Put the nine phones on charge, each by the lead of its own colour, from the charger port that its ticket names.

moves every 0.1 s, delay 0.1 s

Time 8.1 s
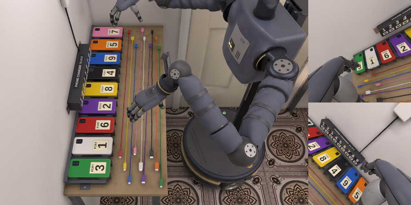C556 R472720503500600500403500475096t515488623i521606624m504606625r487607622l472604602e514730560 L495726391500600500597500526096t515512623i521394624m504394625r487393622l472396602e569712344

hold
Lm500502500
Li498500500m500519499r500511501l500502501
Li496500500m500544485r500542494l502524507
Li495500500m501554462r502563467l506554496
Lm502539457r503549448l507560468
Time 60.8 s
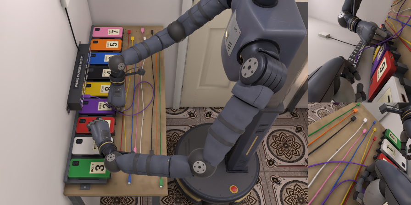C556 R466783434495598518500518402000t520540606i519549608m506544568r490541560l478540555e526729498 L440768396437564544496553415001t517465606i518442608m506457574r490460566l479461559e540726341

R509500500t499509495
R508500500i502489492
R505500500t499510495m500500499l500500499
Rt499510494i502488491
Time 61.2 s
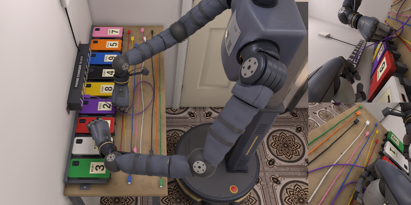C556 R469784434495598518500518402000t520540606i520549608m506544568r490541560l478540555e529731500 L440768396437564544496553415001t517465606i518442608m506457574r490460566l479461559e540726341

Rt499508496i501493494m500500497r500501497l500501498
Rt498502498i500498497l501501498
Rt498500500i500500499m500500497l500501498
Ri500500499m500501500l501500500
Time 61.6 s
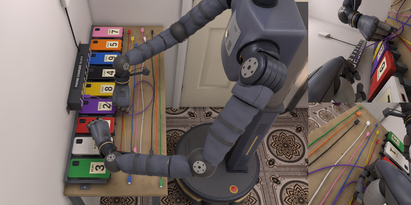C556 R470784434496598518500518402000t519540605i520550608m506544565r490542558l478541553e529731500 L440768396437564544496553415001t517465606i518442608m506457574r490460566l479461559e540726341

Rt499499500m500500502r500500501l500499501
Rr500499502l501499502
Rm500500502
R500500500499499501500r500500502
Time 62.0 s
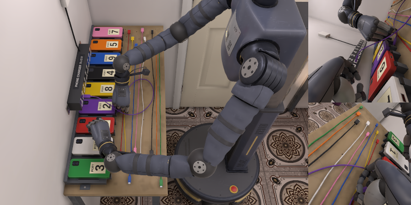C556 R470784434496598518500518402000t518539605i520551608m506544566r490542559l479541553e529731500 L440768396437564544496553415001t517465606i518442608m506457574r490460566l479461559e540726341

R499500501498498503500t500498501i500503500m500500503r500500502l500500502
R497501501496497507500t500493502i499510500m500500505l500499504
R496501501493495510500t499491502i498513500m500500506r500500502l500499504
R495501502492493512500r500500502l500499503
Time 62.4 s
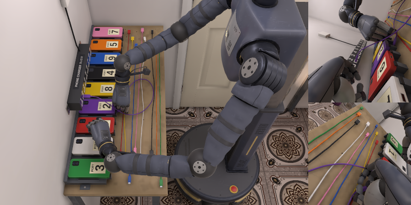C556 R469784434490598514502515401000t518536606i520555607m506544570r490541561l479540556e530732501 L440768396437564544496553415001t517465606i518442608m506457574r490460566l479461559e540726341

R494501502491492514500t500497499i499504500r500500502
R494503502492493513500t500500499m500500501r500500502l500500501
R494505501494495510500r500500502
R494505500495496507500
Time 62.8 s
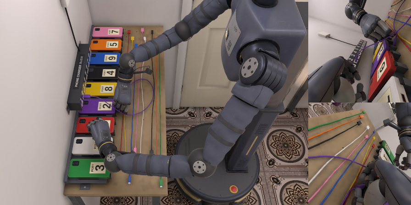C556 R466784434470596500511503401009t517530606i518564608m506544574r490541564l478539559e535735507 L440768396437564544496553415001t517465606i518442608m506457574r490460566l479461559e540726341

R495507500r500499501
R496509501r500499501
R498508500
R499507500
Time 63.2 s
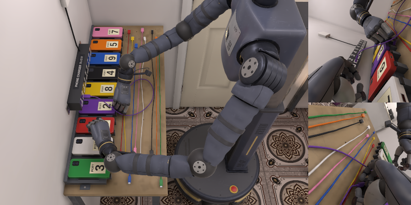C556 R463787434465593495514500401009t517530606i518564608m506544574r490540565l478539559e536736507 L440768396437564544496553415001t517465606i518442608m506457574r490460566l479461559e540726341

R500506500
R500505501
hold
hold
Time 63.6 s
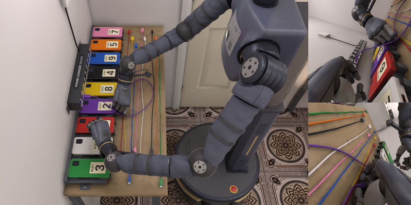C556 R463789434464593494514499401009t517530606i518564608m506544574r490540566l478539559e537736506 L440768396437564544496553415001t517465606i518442608m506457574r490460566l479461559e540726341

Rt500501500i500499500
Rt500505500i500495500
hold
Ri500495500
Ri500495500
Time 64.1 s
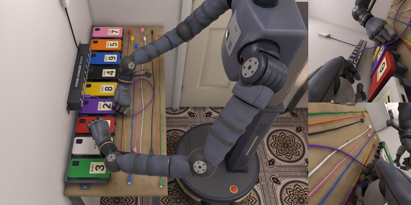C556 R463789434464593494515499401004t517534606i518561607m506544574r490540565l478539559e537736506 L440768396437564544496553415001t517465606i518442608m506457574r490460566l479461559e540726341

Rt500501500
Rt500502500i500495500
Rt500502500i500495500
Rt500503500
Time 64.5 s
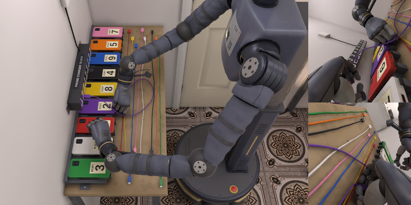C556 R463789434464593494514499401000t517536606i519557607m506544574r490540565l478539559e537736506 L440768396437564544496553415001t517465606i518442608m506457574r490460566l479461559e540726341

Rt500503500i500496500
Rt500503500i500496500
Rt500504500i500496500
Rt500504500
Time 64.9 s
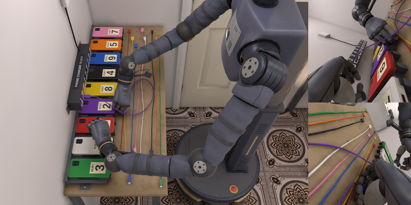C556 R463789434464593494514499401000t517538607i519553608m506544574r490540566l478539559e537736506 L440768396437564544496553415001t517465606i518442608m506457574r490460566l479461559e540726341

Rt500501499i500499500
Rt502509494i502491495m500500498r500500499l501500499
Rt503517489i504484489m500500497r500500497l501500497
Rt503521486i504481486m500500497
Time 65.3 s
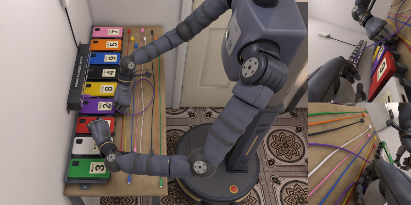C556 R463789434464593494514499401000t517539606i519553607m506544574r490540565l479539559e536736506 L440768396437564544496553415001t517465606i518442608m506457574r490460566l479461559e540726341

Rm500500497r500500497l501500497
Rm500500497r500500497
R500502502m500500497r500500497l500500498
R502500502m500500497r500500497l500500498
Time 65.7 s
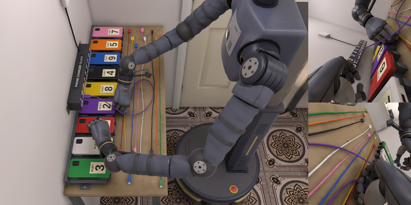C556 R463789434464593494515499401000t517540606i519552607m506544569r490540562l479539555e536736506 L440768396437564544496553415001t517465606i518442608m506457574r490460566l479461559e540726341

R506497501m500500497r500500497l500500498
R510494501m500500497l500501498
R513491500t503515490i503485490m500500497r500501498l500501498
R513489500t502511493i502489493m500500497r500501498l500501498
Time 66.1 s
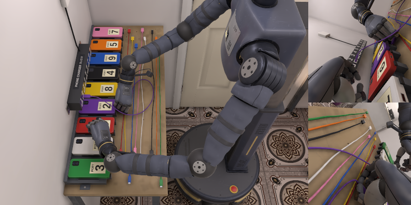C556 R466788434465593495514500401000t517540606i520552607m506544565r491540558l479540553e538737508 L440769396437564544496553415001t517465606i518442608m506457574r490460566l479461559e540726341

R510490500t502509495i502491495m500501498
R506491500r499501499l500501499
R504494500
Rt502510494r499502499l500501500
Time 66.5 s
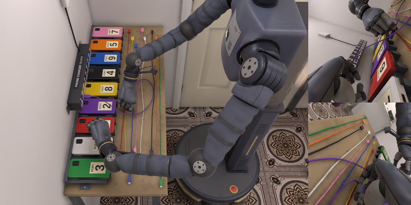C556 R470784434464593495514500401000t517540606i519552608m506545562r490541556l478541551e540738511 L440768396437564544496553415001t517465606i518442608m506457574r490460566l479461559e540726341

hold
hold
R501502501504500500500
R502504501508501501500
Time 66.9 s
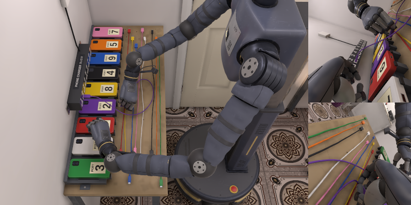C556 R470783434465593496514501401000t517540606i519552608m506545562r490543556l478542551e541738511 L440768396437564544496553415001t517465606i518442608m506457574r490460566l479461559e540726341

R503505501512503501500
R504507502514504501500
R504508502512503501500
R502508502509502501500
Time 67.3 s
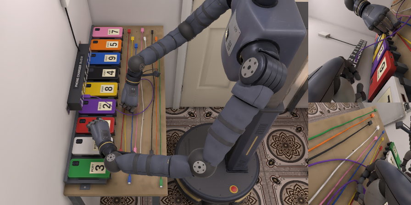C556 R472786436464592514510519402000t517540606i519552608m506545562r490543556l478542551e539737509 L440768396437564544496553415001t517465606i518442608m506457574r490460566l479461559e540726341

R501506501
R501504500
R501503500500500500500t501507496i501495496m500500502r500499502l500499501
Rt501500499i500502499m500499507r500498506l501499503
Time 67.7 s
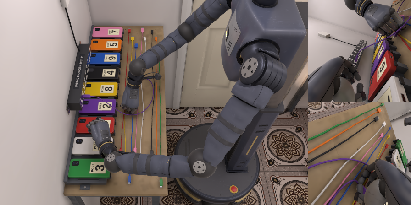C556 R472788436463591520509524403000t517540606i519552608m506545563r490543556l478542551e539737507 L440768396437564544496553415001t517465606i518442608m506457574r490460566l479461559e540726341

Rt500496500i499507500m500499510r501497506l501498507
Rt501495500i499507500r500499507l500499504
Rm500500505
Ri499504500r500501503l500500502
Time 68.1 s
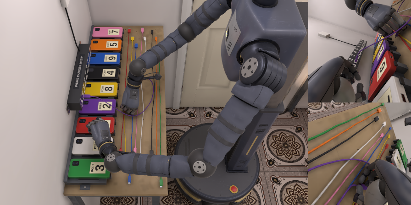C556 R472788436463591520509524403000t517536606i518558607m507544572r490540564l478540556e539737507 L440768396437564544496553415001t517465606i518442608m506457574r490460566l479461559e540726341

Ri500503501r500500502
hold
R500501500498500498500l501500501
R500501500496499495500
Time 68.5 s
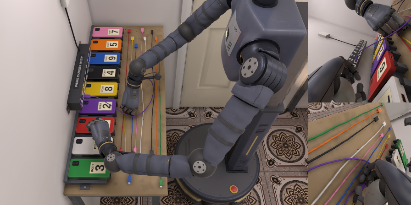C556 R472788436464591519509524403002t518534606i518560607m507543574r490540566l478540558e539737507 L440768396437564544496553415001t517465606i518442608m506457574r490460566l479461559e540726341

R500502501494498493500i499502501
R499502501492497491500l500499501
R499502501491497490500i499501501
R499502500491497490500
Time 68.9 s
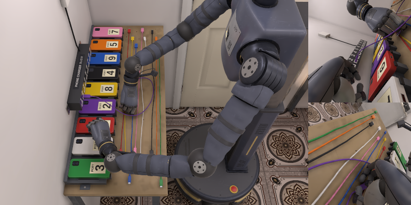C556 R473789436474596508514512402003t518534606i518560607m507543574r490540566l479539559e537737507 L440768396437564544496553415001t517465606i518442608m506457574r490460566l479461559e540726341

R500501500493498492500t500503499i500498499r500500499
R500501500495498494500t500508497i501493497m500500497r500500497l500500498
R500501500497499497500t501511495i502489494l501500497
Rt500497502i500501501m500500501r500500501l500500501
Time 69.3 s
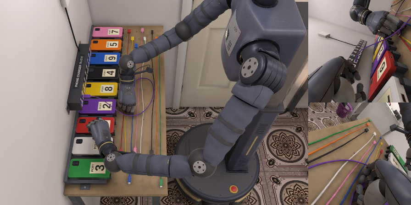C556 R473790436485599498518501402000t518539604i519556606m507543572r490540564l479539558e535735506 L440768396437564544496553415001t517465606i518442608m506457574r490460566l479461559e540726341

Rl500500502
hold
Rt500495502
hold
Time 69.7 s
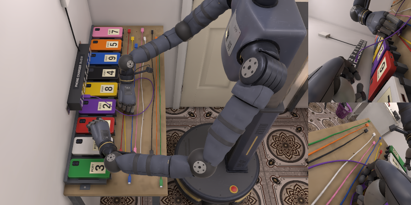C556 R473789436485599498518500402000t518536606i519558607m507543574r490540566l478539560e535735506 L440768396437564544496553415001t517465606i518442608m506457574r490460566l479461559e540726341

hold
hold
hold
R499497500
R499493500500499500500
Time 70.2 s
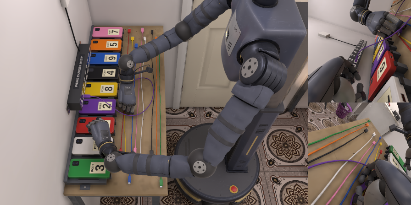C556 R473789436485599498518500402001t518535606i519559607m507543574r490540566l478539560e535735506 L440768396437564544496553415001t517465606i518442608m506457574r490460566l479461559e540726341

R499489501500496499500
R499488501500492498500t500501500
R499490500501487498500
R498493500502484497500
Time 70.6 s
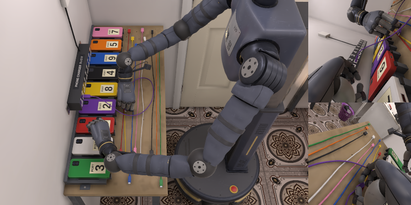C556 R473785436486599497524500403003t518533607i519559607m507543574r490540566l478539560e533733506 L440768396437564544496553415001t517465606i518442608m506457574r490460566l479461559e540726341

R498494501502482496500
R498495501502482496500
R498495501502482496500
R498494501503482496500
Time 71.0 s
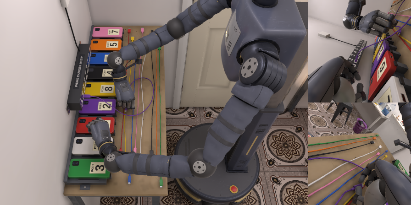C556 R472783436492600497548501412002t518534607i519559607m507543574r490540566l478539560e525727501 L440768396437564544496553415001t517465606i518442608m506457574r490460566l479461559e540726341

R498494500503482497500
R498494500502482497500e482477479
R499495500502486497500e484477483
R499496501501490498500e487482487
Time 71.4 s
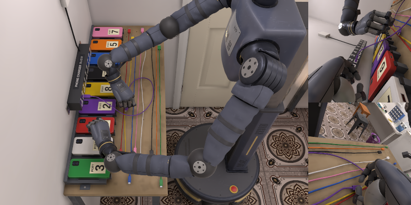C556 R471780437498600499571501429002t518534607i519559607m507543574r490540566l478539560e517718492 L440768396437564544496553415001t517465606i518442608m506457574r490460566l479461559e540726341

hold
R500499501500499499500
hold
R500500500
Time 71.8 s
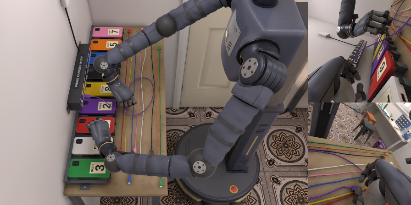C556 R471779437500600500577500436002t518534607i519559607m507543574r490540566l478539560e514713489 L440768396437564544496553415001t517465606i518442608m506457574r490460566l479461559e540726341

hold
hold
R500502500499498501500
R501505501498495502500
R501509503496493503500e499499504
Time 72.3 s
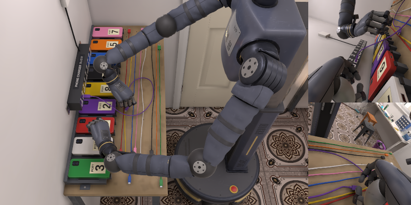C556 R471780437499600499578500438002t518534607i519559607m507543574r490540566l478539560e514713489 L440768396437564544496553415001t517465606i518442608m506457574r490460566l479461559e540726341

R501512504495491504500e498499506
R501514504495491504500e499499503
R502514502496492503500e500499498
R501512501497496502500e499499495
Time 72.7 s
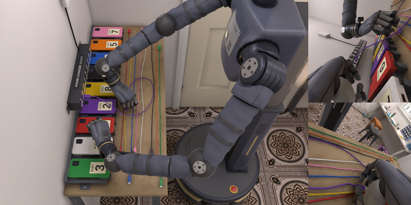C556 R471786438495600492585500448002t518534607i519559607m507543574r490540566l478539560e513713490 L440768396437564544496553415001t517465606i518442608m506457574r490460566l479461559e540726341

R501510500499498501500e500498494
R500508500e500498493
R499506500e500498493
R500505500e500498495
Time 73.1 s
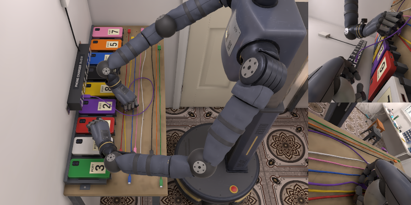C556 R471789438493599490587501451001t518535606i519559607m507543574r490540566l478539560e513712487 L440768396437564544496553415001t517465606i518442608m506457574r490460566l479461559e540726341

R501505500e500499496
Rt500503501i500496501
hold
Rt500499501i501495500
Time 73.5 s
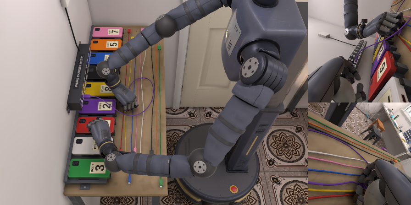C556 R471790438493599490587501451000t518536606i518557608m507543574r490540566l478539560e513711486 L440768396437564544496553415001t517465606i518442608m506457574r490460566l479461559e540726341

Ri501495500
Ri501495500
Ri500496500
Ri500496499
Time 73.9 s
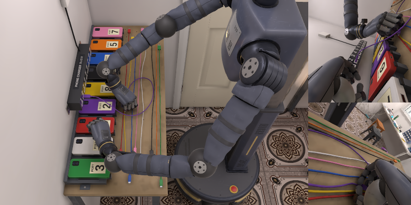C556 R471790438493599490587501451000t518535606i520552608m507543574r490540566l478539560e513711486 L440768396437564544496553415001t517465606i518442608m506457574r490460566l479461559e540726341

Rt500500501i499500500
Rt500506498i501495497m500500499r500500499l501500499
R500502501t501514493i502488492m500500497r500500497l501500497
R501498501t502520488i504482486
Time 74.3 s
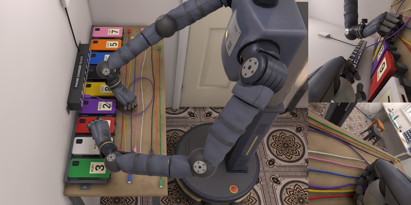C556 R471790438493599490587501451000t518536605i519550607m507543573r490540566l479539559e513711486 L440768396437564544496553415001t517465606i518442608m506457574r490460566l479461559e540726341

R502492501t502520488m500500497r500500497l501500497e497498515
R502488501t502521488i504482486m500500497r500500497l501500497e495495517
R501488501t502519489i504483487m500500497r500500497
R501491500t501515492i503486490m500500497r500500497l500500498
